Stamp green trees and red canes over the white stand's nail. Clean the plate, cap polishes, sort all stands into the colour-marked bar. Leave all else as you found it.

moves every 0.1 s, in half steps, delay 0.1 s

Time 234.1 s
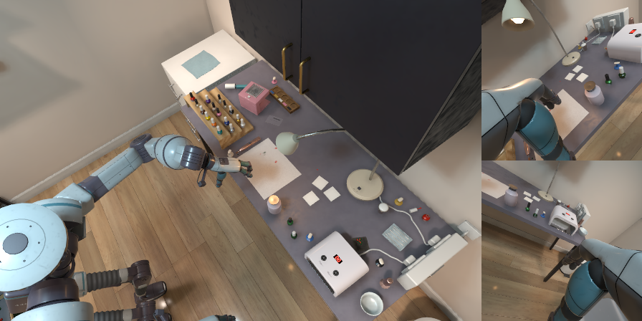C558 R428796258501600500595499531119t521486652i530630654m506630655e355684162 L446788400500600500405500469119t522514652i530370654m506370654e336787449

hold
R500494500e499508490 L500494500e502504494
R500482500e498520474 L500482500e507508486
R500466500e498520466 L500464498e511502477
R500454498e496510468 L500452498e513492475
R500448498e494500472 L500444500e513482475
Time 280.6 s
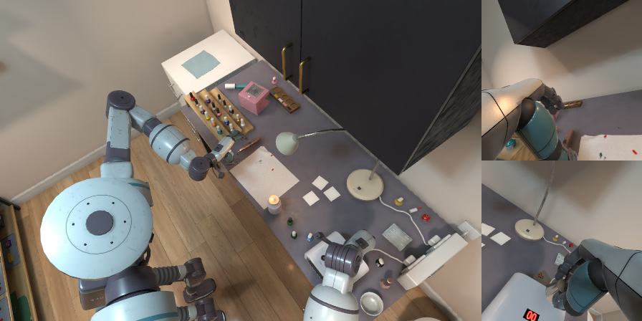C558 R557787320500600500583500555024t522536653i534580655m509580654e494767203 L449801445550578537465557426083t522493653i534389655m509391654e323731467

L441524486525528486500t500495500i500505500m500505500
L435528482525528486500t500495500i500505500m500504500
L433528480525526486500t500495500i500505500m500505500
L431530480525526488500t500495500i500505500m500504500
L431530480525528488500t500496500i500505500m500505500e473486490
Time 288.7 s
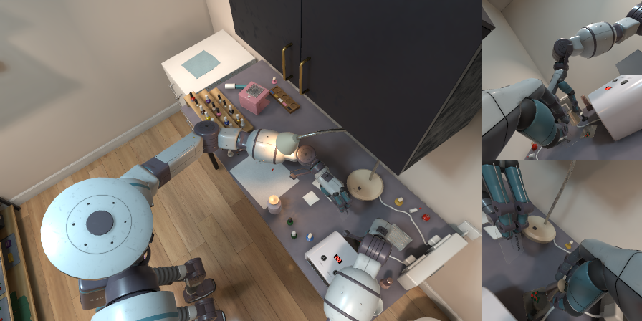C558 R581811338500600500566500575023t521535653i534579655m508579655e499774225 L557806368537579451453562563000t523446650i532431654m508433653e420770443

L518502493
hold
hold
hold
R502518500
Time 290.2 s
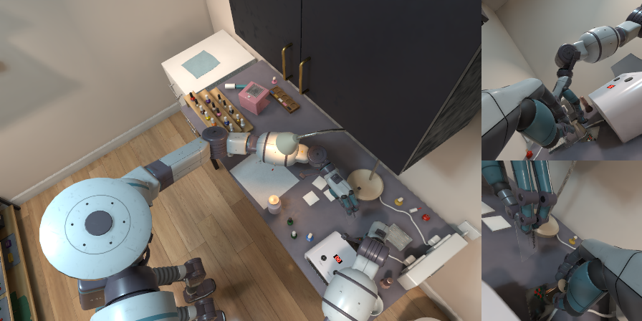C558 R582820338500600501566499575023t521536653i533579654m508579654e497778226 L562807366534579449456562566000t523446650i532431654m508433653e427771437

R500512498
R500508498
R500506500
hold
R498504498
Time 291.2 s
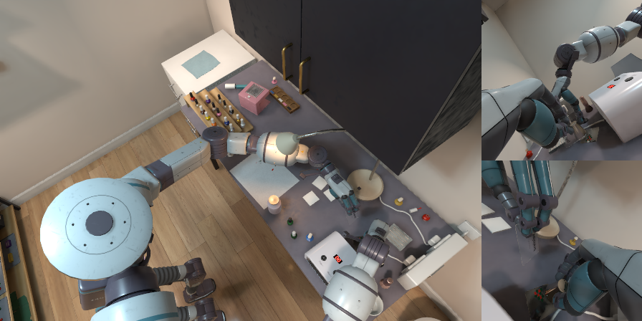C558 R582820340500600500566500575023t521536653i534579654m508579655e498778228 L562807366534579449456562566000t523446650i532431654m508433653e427771437

R500502526t502510498
R499502524t502511498
R501502516
R500502508
hold
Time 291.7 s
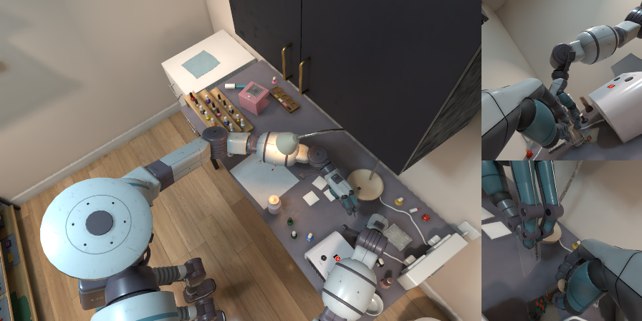C558 R582820346500600500566500575023t521536653i534579654m508579655e499778233 L562807366534579449456562566000t523446650i532431654m508433653e427771437

hold
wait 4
R498504506
R497504512
R495504520
R495504522
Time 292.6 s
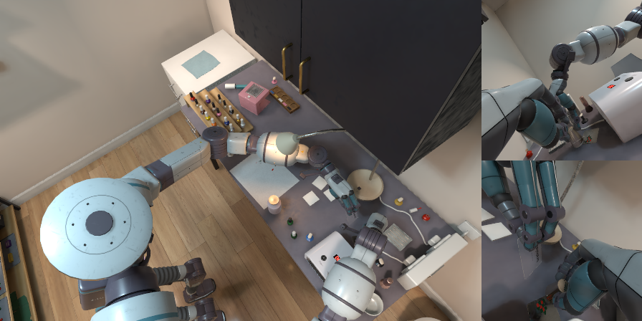C558 R581820348500600500566500575023t521536653i534579654m508579655e499778235 L562807366534579449456562566000t523446650i532431654m508433653e427771437

R495504522
R495504520
R497504514
R500500504
R502490494500502500500
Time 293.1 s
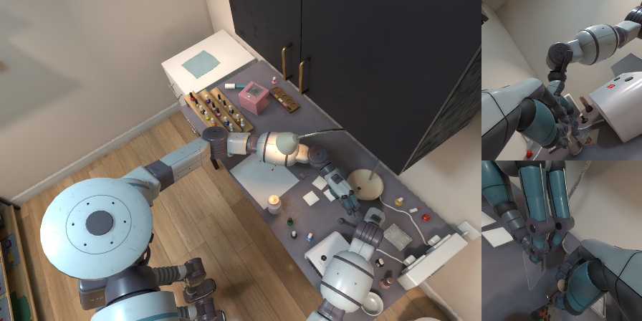C558 R580820353500600500566500575023t521536653i534579654m508579655e500779238 L562807366534579449456562566000t523446650i532431654m508433653e427771437

R501480486500504500500t501509498i499495499
R502480470500508500500t501507498m500497499
R501488452500512500500
R501496446500514500500
R503498452500514500500t501509498
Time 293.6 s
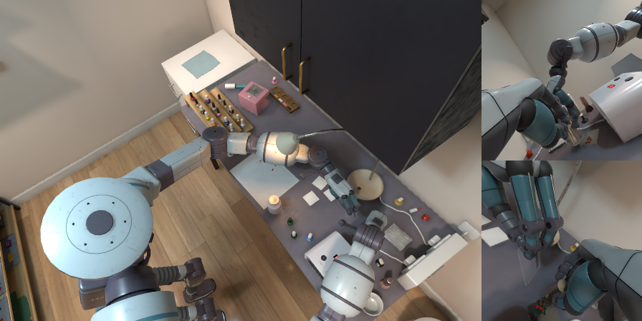C558 R581817345500600500571500570023t521535653i533579654m508579655e498778230 L563807366534579449456562566000t523446650i532431654m508433653e427771437

R502498472e499494476
hold
R500500500
hold
R500502498 L502502496
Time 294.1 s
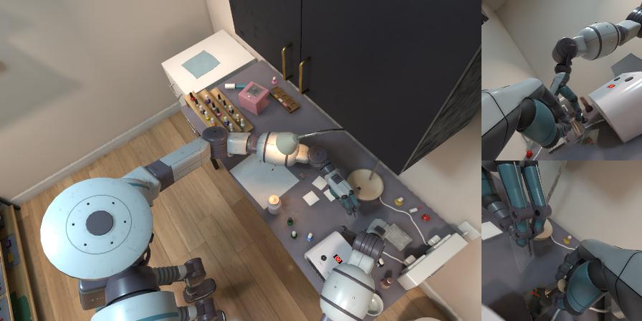C558 R581817340500600500574500567023t521536653i533580654m508579655e498778227 L563807366534579449456562566000t523446650i532431654m508433653e427771437

R503506488500498500500 L505510482500496500500
R505514480500494500500 L510522467500492500500
R503518484 L513528457500488500500
R502518494 L515530451500486500500
R500512500 L515530449500486500500t501481492i498514494
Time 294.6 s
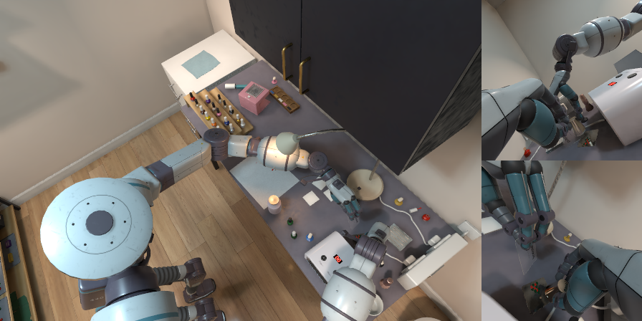C558 R581820337500600500573500569023t521536653i533580654m508579655e497779225 L565811359537579451452561563000t523446650i532431654m508433653e429773435

L513532453500488500500
Rm500496499 L513530457500488500500
Rt502510498 L512528463500490498500
Rt502511497i499494498m500495498 L507524478500494498500
L502522494
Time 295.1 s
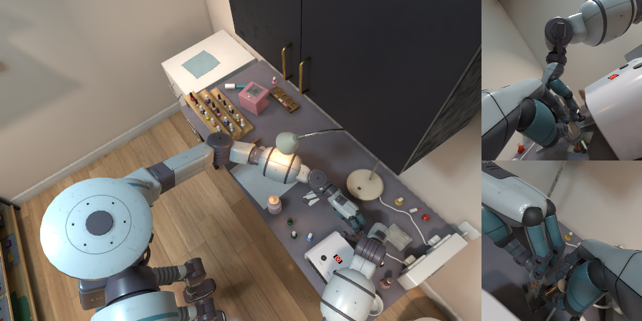C558 R582820337500600500573500569023t521536653i533580654m508579655e497779225 L568819348542579455446562557000t523446650i533431654m508433653e431777431

L502512502
Rt501509498m500496499
Rt501508498i500495499m501497499
Rt501510498
Rt501511498i499494499m500496499
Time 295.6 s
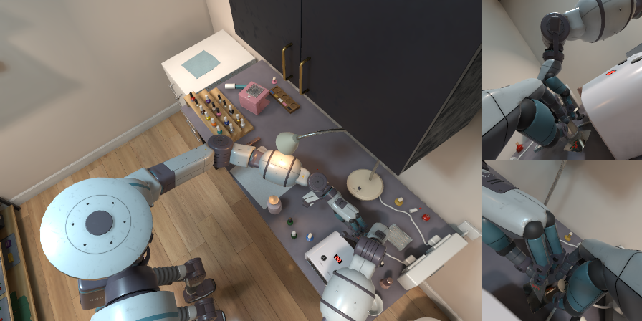C558 R581820337500600500573500569023t522536653i534579654m509579655e497779225 L569820348543579455446562557000t523446650i533431654m508432653e431778430

Rt501510498i499495499
Rt501511498i499494499
Ri499494498m500495498 L500504500
Rt501510497
hold
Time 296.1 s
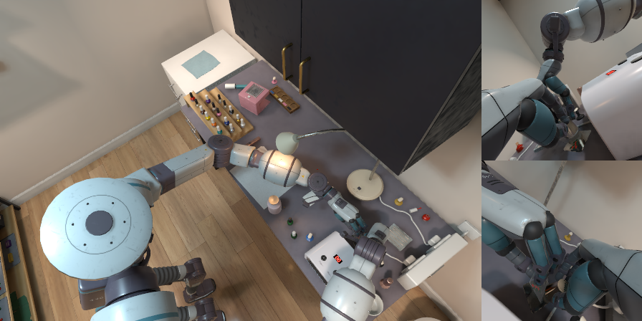C558 R581820337500600500573500569023t522536653i534579654m509579655e497779225 L568821348543579455446562557000t523447650i533431654m508432653e431778430

Rt501511497
hold
hold
hold
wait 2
Rt501510498m500496499
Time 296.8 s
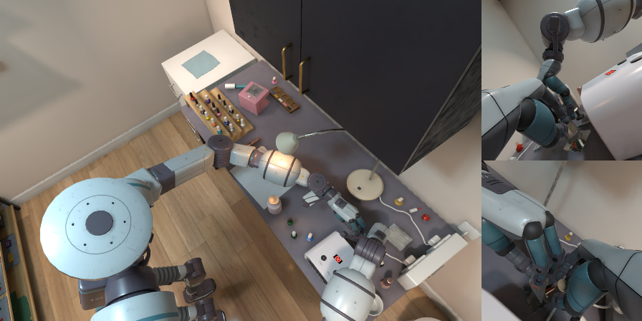C558 R581820337500600500573500569023t522536653i534579654m509579654e497779225 L568821348543579455446562557000t523447650i533431654m508432653e431778430

Rt501511498
Rt501510498
Rt501512497
Rm500495498
hold
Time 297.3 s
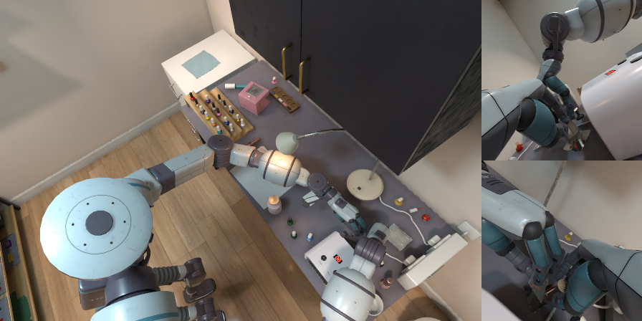C558 R581820337500600500573500569023t522536653i534579654m509579655e497779225 L568821348543579455446562557000t523447650i533431654m508432653e431778430

Rt501511497
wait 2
Rt501510498m500496499
Rm500495499
Rm500496499
Rt501511498
Rm500495498
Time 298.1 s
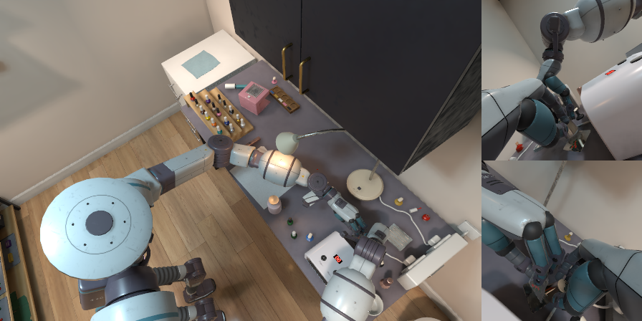C558 R581820337500600500573500569023t522536653i534579654m509579655e497779225 L568821348543579455446562557000t523447650i533431654m508432653e431778430

hold
hold
L495502508
Rt501510498 L487502515
Rt502511497 L483502521
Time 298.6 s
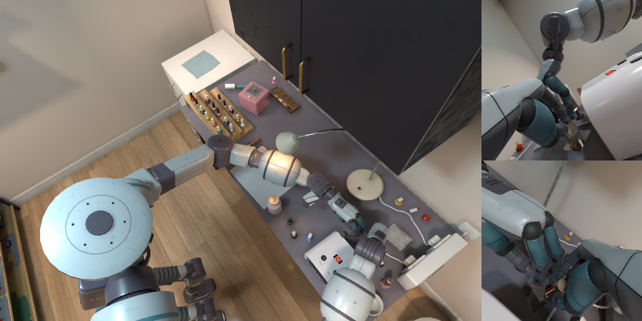C558 R581820337500600500573500569023t522536653i534579654m509579655e497779225 L568821348543579455446562557000t523447650i533431654m508432653e430778431

L481500521
L479500521
Rt501510498 L479502521
Rt501511497 L481502521
L481500521
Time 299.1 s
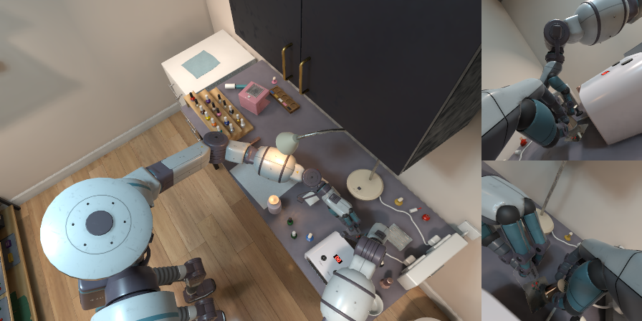C558 R581820337500600500573500569023t522536653i534579654m509579655e497779225 L562821354543579455446562557000t523447650i533431654m508432653e424778436

L489502513
L496500504
L498486502
L493470508e493480516
L489460513e489474523
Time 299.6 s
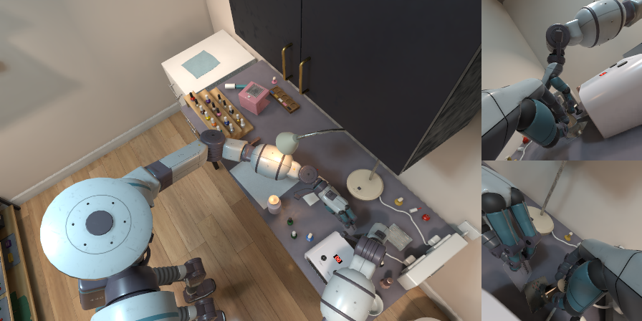C558 R581820337500600500573500569023t522536653i534579654m509579655e497779225 L560819357543579455446562557000t523447650i533431654m508433653e422775439

L487460515e487474523
L491476509e493482514
Le498494504
hold
hold
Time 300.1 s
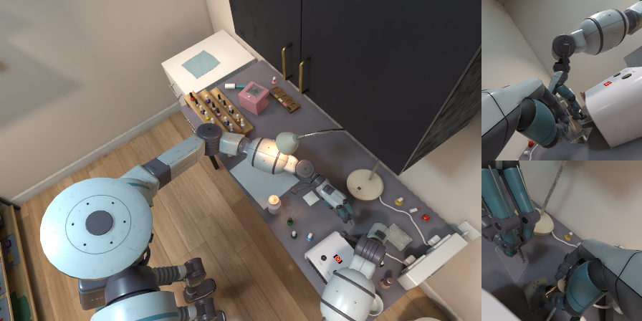C558 R581820337500600500573500569023t522536653i534579654m509579655e497779225 L557812359543579455446562557000t523447650i533431654m508433653e420772443

R498492502500498500500
R494484506500494500500
R485484515500488500500t501509498i499495499m500496499
R475494522500484500500t501508499i499496499 L500498500
R470500526500482500500
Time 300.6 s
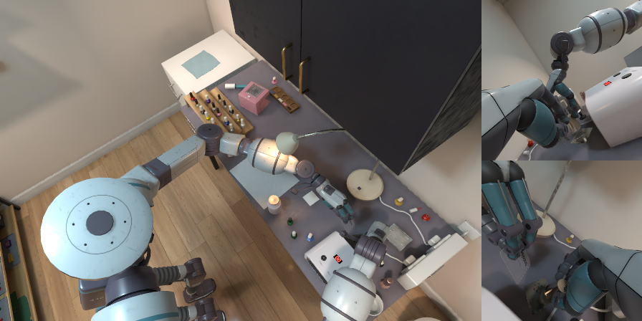C558 R580818338500600500570500572023t522536653i534579654m509579655e497778225 L558812359542579455446562557000t523447650i533431654m508433653e420772443

R471502524500482500500
R481506517500486502500
R491512509500492502500
R496516502
R498516500
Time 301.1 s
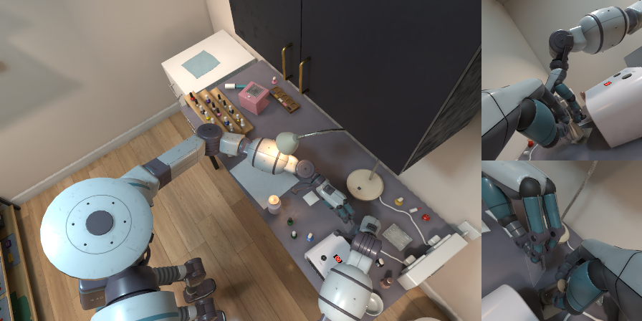C558 R574820343500600500559500581023t522536654i534580654m509579655e497780227 L558812359542579455446562557000t523447650i533431654m508433653e420772443

R500510500
Rt501509498i499495499
Rt501511497
Rt501512497i499494499m499495498
R502502498
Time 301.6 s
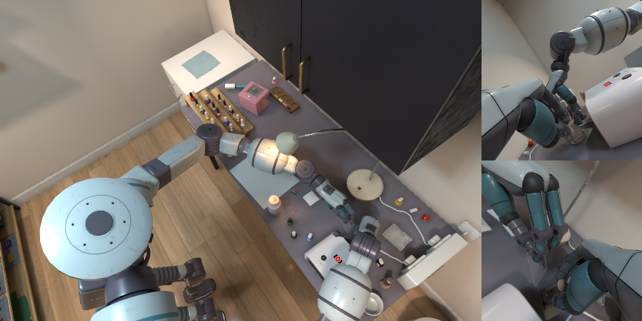C558 R574820344500600500559500581023t522536653i534579655m509579655e497780227 L558812359542579455446562557000t523447650i533431654m508433653e420772443

R502492498t501511497
R502482500i499494498m500495498
R500472500t500508498i499496499m500497499
R500468500e508482496
R500468500
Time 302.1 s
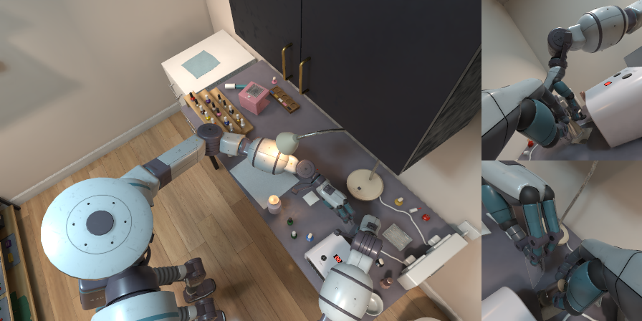C558 R574815344500600500559500580023t522536653i534580655m508579655e498778227 L558812359542579455446562557000t523447650i533431654m508433653e420772443

R500478500
hold
hold
R500476500 L501494520502500502500
R498450502 L501484542504500504500
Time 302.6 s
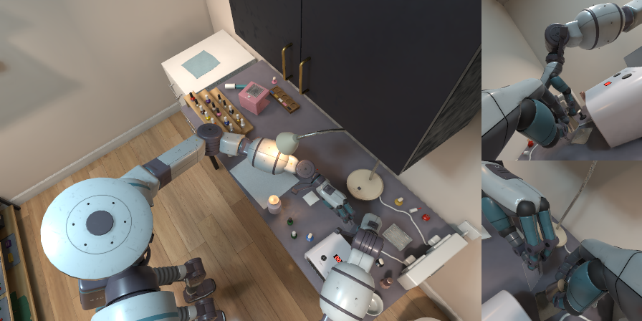C558 R574811343500600500559500580023t522536653i534580655m508579655e499776227 L558812360542579456446561558000t523447650i533431654m508433653e420771443

R484426507502504498500 L500474568506498506500
R461422516504510498500 L499470582508498507500
R433432526506518496500 L500464592509500509500
R412454533506524494500t501509498i499494498m500496498 L500464594509500509500
R398472534506528494500t501511497m500495498e492516496 L502466592509500509500
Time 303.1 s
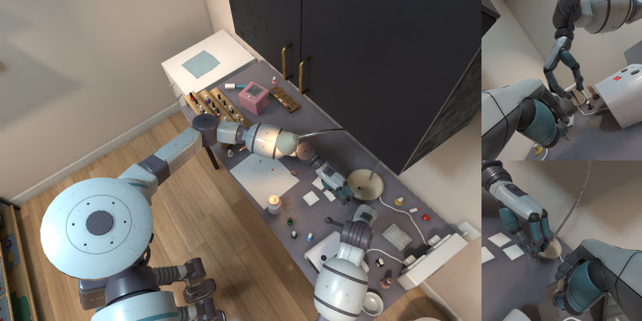C558 R561794349503600504569495573023t522536653i534580655m508579655e499774225 L558804382537584462442554561000t523447650i533431654m508433653e417759450

R394474533505528492500e492516504 L501468588509500509500
R396478528504526492500e493520514 L502472572506500508500
R403484524504526494500e495522524 L501480552506500506500
R423488519502520496500 L500492526
R443492514500516498500 L501496510
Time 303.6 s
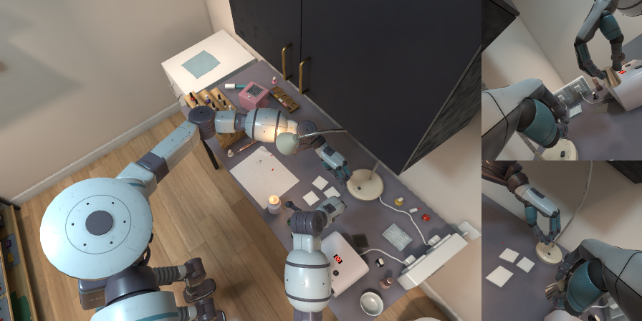C558 R536789356512599508583486554023t522536653i534579654m508579654e498779228 L558798399532588466439547564000t523447650i533431654m508433653e417752452

R447492511500516498500
R441490512502516498500
R439488512502516496500
R445490511500516496500
R466494506
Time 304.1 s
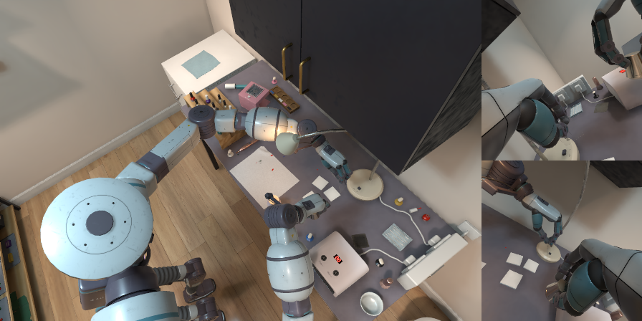C558 R522786359516598508590482541023t522536653i534579654m508579654e497783236 L558798399532588466439547564000t523447650i533431654m508433653e417752452

R488498503498504500500
hold
Rt500507499i499495499m500497499
B499501500
B498503501
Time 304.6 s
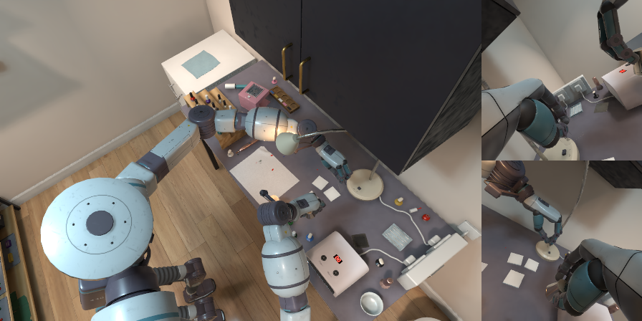C558 R520786359516598507590483539023t521535653i534579655m508579654e497783238 L558798399532589467439546564000t523447650i533431654m508433653e417752452

Rt501508498i499496499 B497507504
B495512507
B493517510
B491521512
B489525514
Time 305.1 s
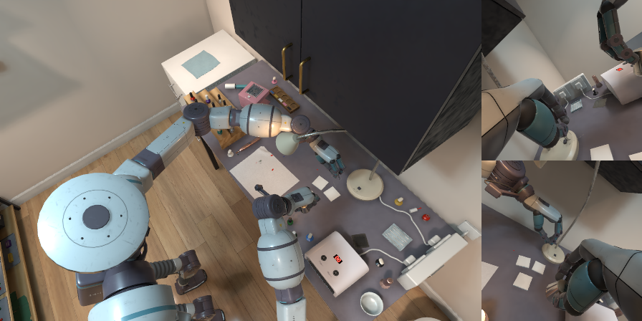C558 R514786369516599507589483542023t521535653i533579655m508579655e493783247 L550798409533589468437546562000t523447650i533431654m508433653e407752459

B487529516
Lt501480491 B486532518
B485535520
B485536521
B484537522
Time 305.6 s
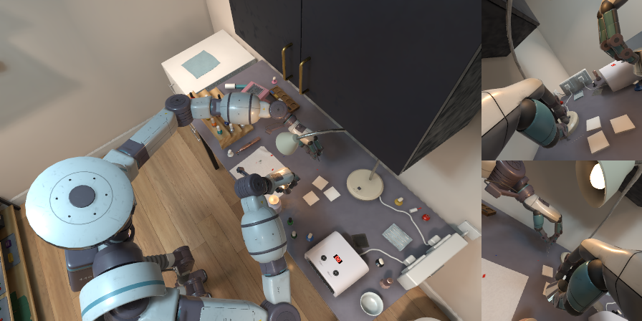C558 R495786393515599508586483548023t521535653i533579655m508579655e483783270 L529798436535589470433547558000t523447650i533431654m508432653e383752476

B484538522
B483538521
B484537521
B485536520
B486533519
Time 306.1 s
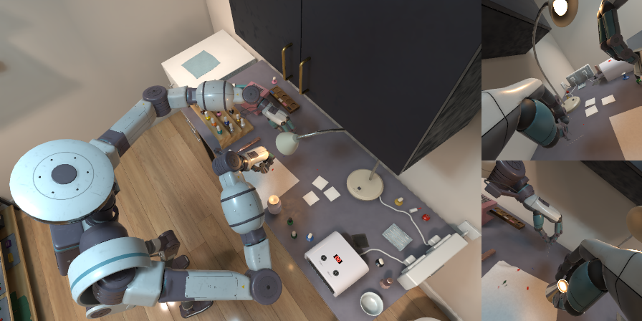C558 R472785419515598509582483554023t521535653i533579655m508579655e470783296 L502798464538588473429547552000t523447650i533431654m508432653e354752493

B487530517
B488527516
B490524514
B492520511
B494515508
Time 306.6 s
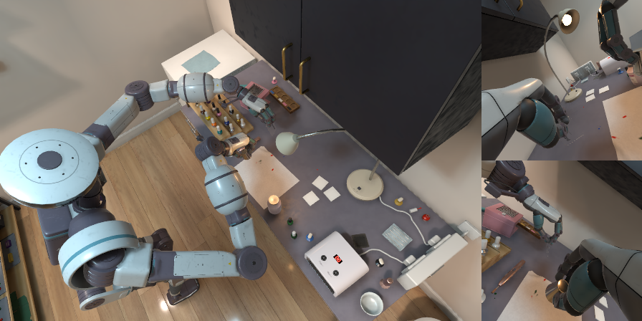C558 R456785434514598510579483558023t521535653i533579655m508579655e461783310 L483798482539588474426547549000t523447650i533431654m508433653e336752502

B496510505
B498504503
hold
hold
hold
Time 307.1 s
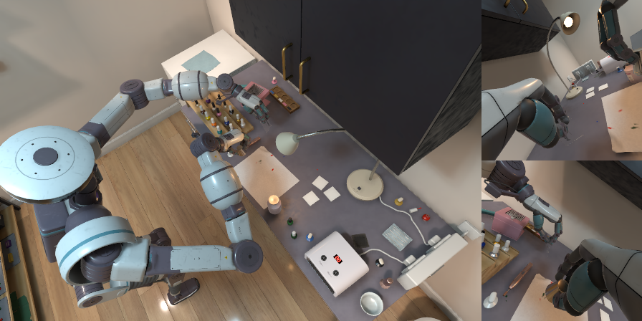C558 R452786438514598510578483560023t521535653i533579655m508579655e457783316 L479798486539588475425547548000t523447650i533431654m508432653e329752505

hold
hold
hold
hold
R493514508500504504500
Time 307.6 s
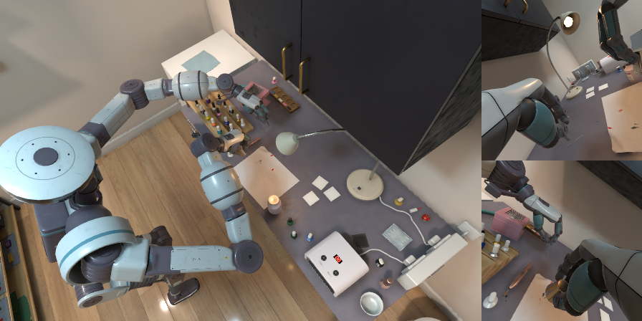C558 R451786438514598510578483560023t521535653i533579655m508579655e457783316 L478798486539588475425547548000t523447650i533431654m508432653e329752505

R483528519498508508500
R479532521498510508500
R483526519498510508500
R480534525498514508500
R470544536499520510500
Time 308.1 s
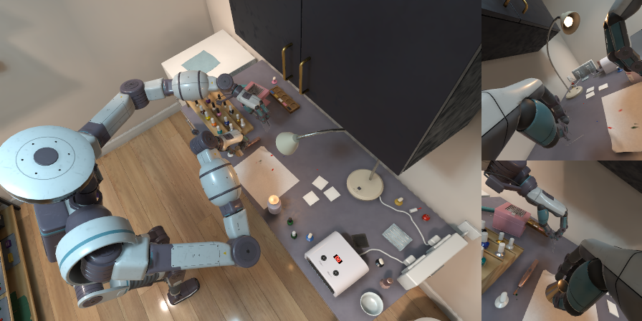C558 R447793444507599509585489552023t521535653i533579655m508579655e453788323 L478798486539589475425547548000t523447650i533431654m508432653e329752505

R455554547495524510500e462528572
R447554553491526511500e459522587
R449544547488522507500t501510498i499495499m500496499e463514582
R460530533488516503500t502511497i499494498e478498563
R479514515494510500500t502512497e494488534
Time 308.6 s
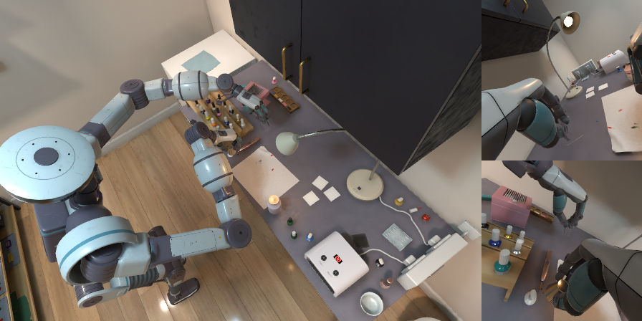C558 R436805454500600502593499536023t521536653i533579655m508579655e445794340 L478798486539589475425547548000t523447650i533431654m508432653e329752505

R492504504m500495498
R500500500500500500500
R500498500t501507499i499495499m500497499
R500500502
R495508514500498500500e508486505
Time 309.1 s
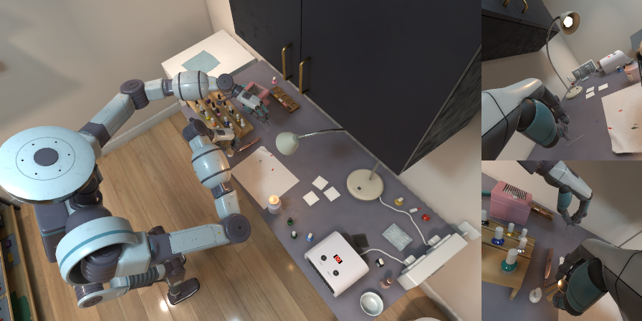C558 R434806456500600500594500533023t522535653i533579655m508579655e444792344 L478798486539589475425547548000t523447650i533431654m508432653e329752505

R489516525500496500500t501508498e515470511
R490518527500494500500e519462513
R491518523e519466511
R495516512t501510498m500496499e510482505
R498514506t501509498e502498498
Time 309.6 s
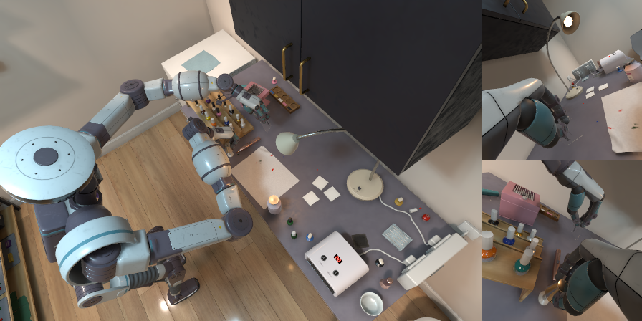C558 R432810461500600499593500536023t522536653i533580655m508579655e448785347 L478798486539589475425547548000t523447650i533431654m508432653e329752505

R500514500t500508498m501497499
R500514498
R498510500
R498506500
Rt501510498m500496499
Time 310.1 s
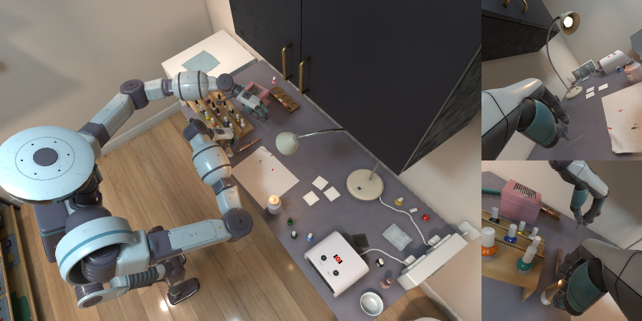C558 R432812461500600500593500536023t521536653i533579655m509580655e448785347 L478798486539588475425547548000t523447650i533431654m508432653e329752505

Rt502511497i500494498m500495498
R500506500
Ri499494498
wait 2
R500508500
R500510500
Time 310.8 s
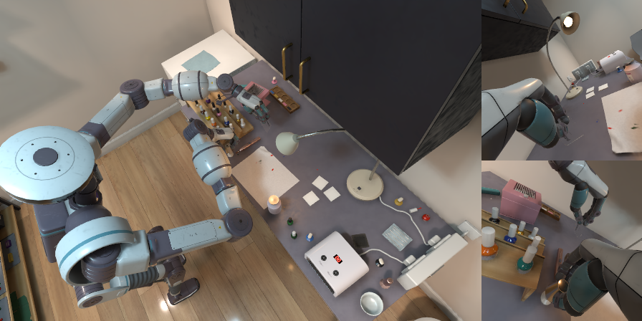C558 R432812461500600500593500536023t521536653i534579654m509579654e448786347 L478798486539588475425547548000t523447650i533431654m508432653e329752505

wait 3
R498502500
R498494500
R500488500
R502480498t501508499i499496499m499496499
R505476488
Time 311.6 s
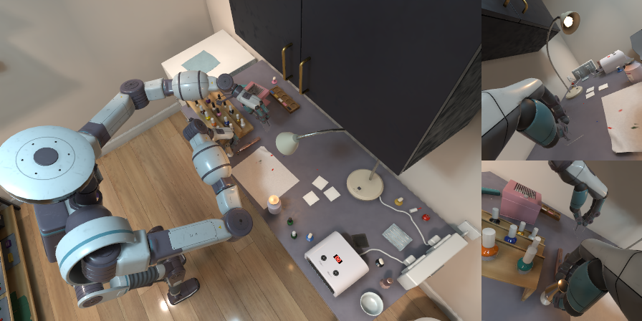C558 R432811461500600500593500536023t521536653i534579654m509579654e448785347 L478798486539589475425547548000t523447650i533431654m508432653e329752505

R509474477
R510474473t502508498m500497499e519486479
R511474475500498500500
R507484486
R502494494
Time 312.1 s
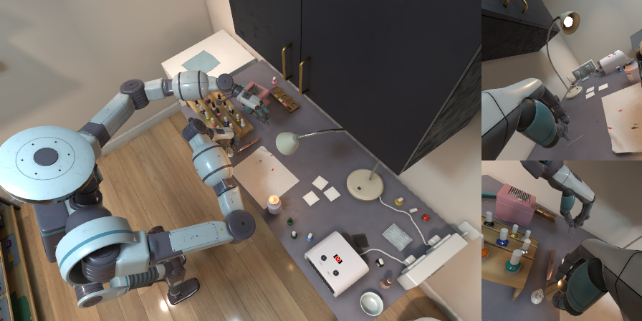C558 R434804456500600500593500537023t522535653i533579654m509579655e451782343 L478798486539589475425547548000t523447650i533431654m508432653e329752505

hold
hold
hold
hold
R502498502
hold
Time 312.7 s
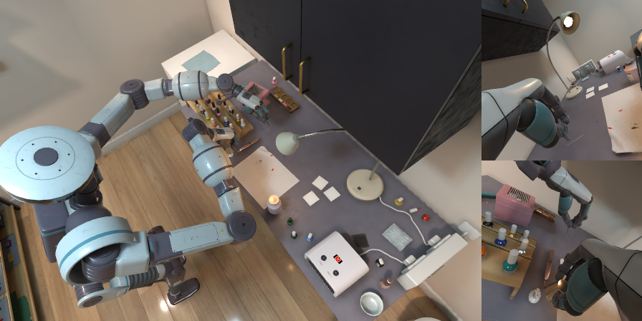C558 R434804456500600500593500537023t522535653i533579654m509579655e451782343 L478798486539589475425547548000t523447650i533431654m508432653e329752505

hold
hold
R504478494500500504500 L515510515500496502500
R507458486502500508500t500508498 L530522530502492504500
R518460465507500520500 L549534547504488506500
R527478446510498529500 L562542558504486508500
